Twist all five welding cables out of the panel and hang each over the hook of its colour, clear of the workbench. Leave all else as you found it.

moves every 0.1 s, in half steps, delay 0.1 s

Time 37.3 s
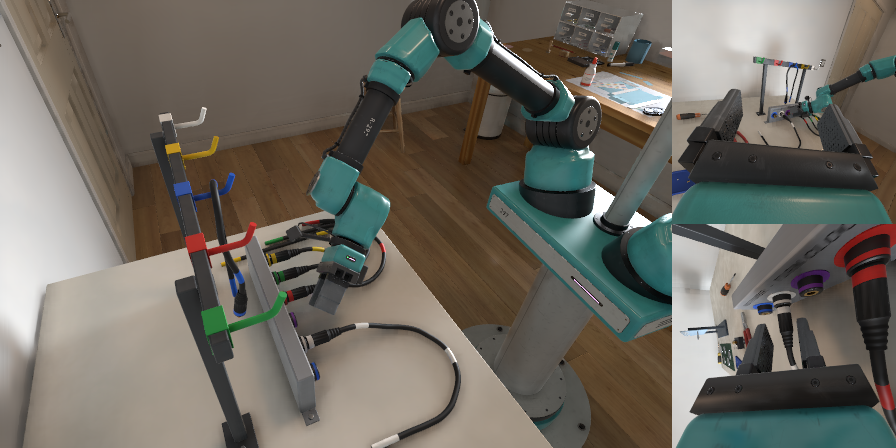C540 R493644360461553425471570565032 L612582311405472515515500599094

hold
hold
hold
hold
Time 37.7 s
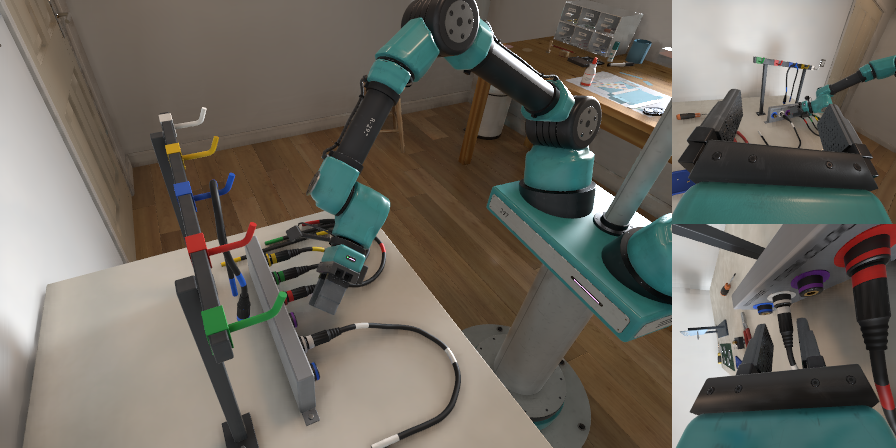C540 R493644360461553425471570565032 L612582311405472515515500599094

hold
hold
hold
hold
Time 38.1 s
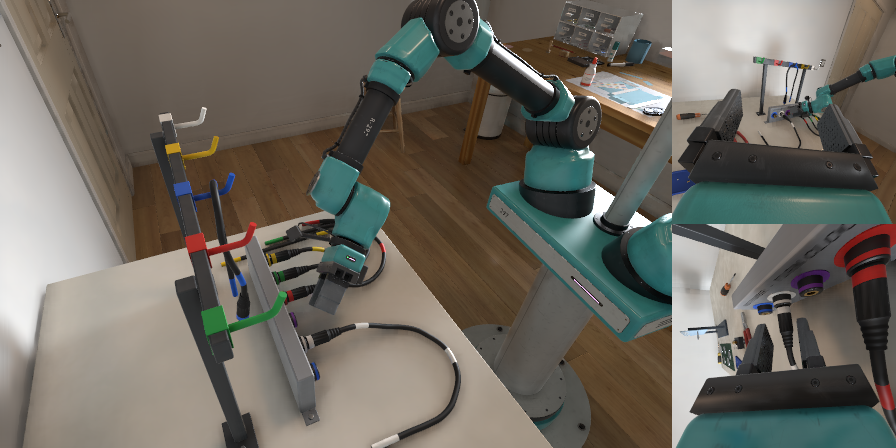C540 R493644360461553425471570565032 L612582311405472515515500599094

hold
hold
hold
hold
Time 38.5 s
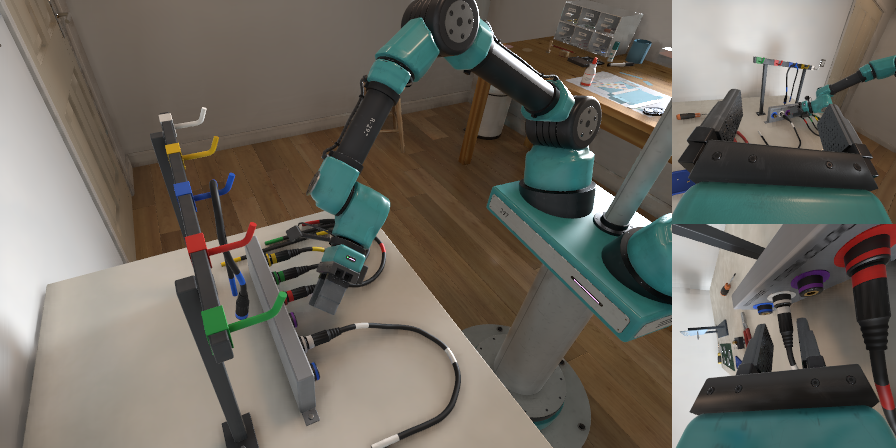C540 R493644360461553425471570565032 L612582311405472515515500599094

hold
hold
hold
R494516479
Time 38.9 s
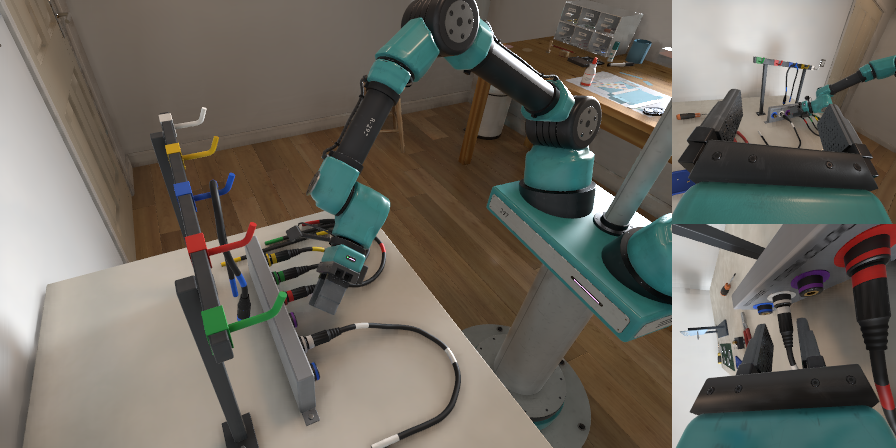C540 R493644360461553425471570565032 L612582311405472515515500599094

R489532460
R491536459
R496528469
R501522476
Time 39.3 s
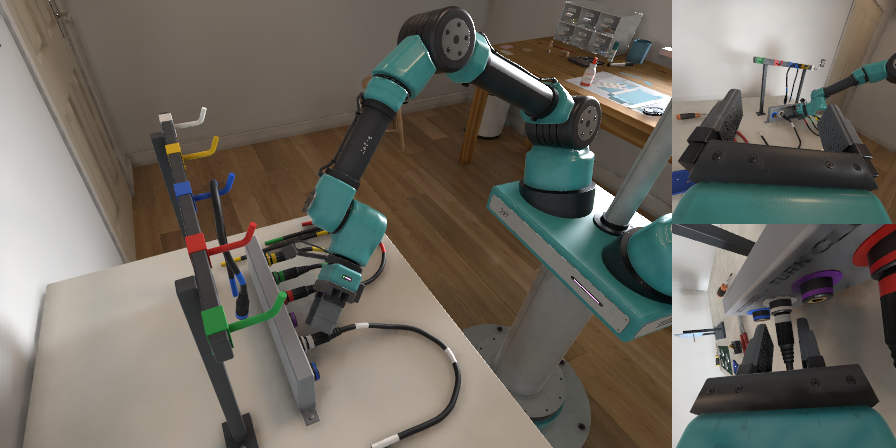C540 R491650353461553425471570565032 L612582311405472515515500599094

R500518482
R501508490
hold
hold
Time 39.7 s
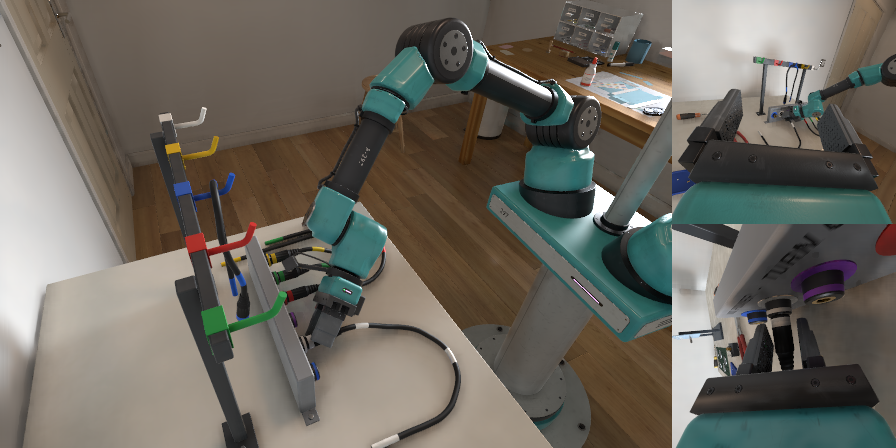C540 R491653350461553425471570565032 L612582311405472515515500599094

R500500500500500500468
hold
hold
hold
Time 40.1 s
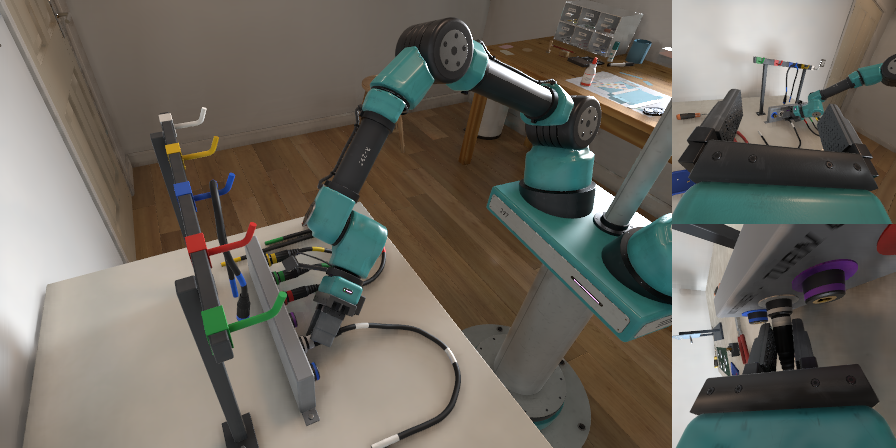C540 R491653349461553425471570565021 L612582311405472515515500599094

hold
hold
hold
R500502502513500506500
